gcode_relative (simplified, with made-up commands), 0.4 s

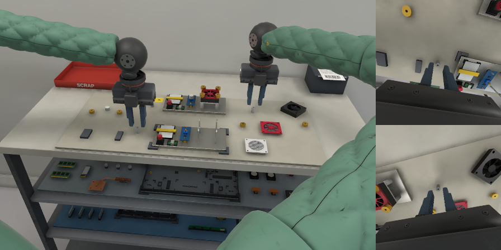R 886 -286 54, -1 1 -100, 15 -99 -1, 24. L 685 41 49, 0 0 -100, 14 -99 0, 24. Camera -11 -280 569, 79 19 -58, 24 -97 1

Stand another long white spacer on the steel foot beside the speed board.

T1 G91 G1 X1.4 Y-1.2 Z-3.2
T2 G91 G1 X0.3 Y0.0 Z-0.3
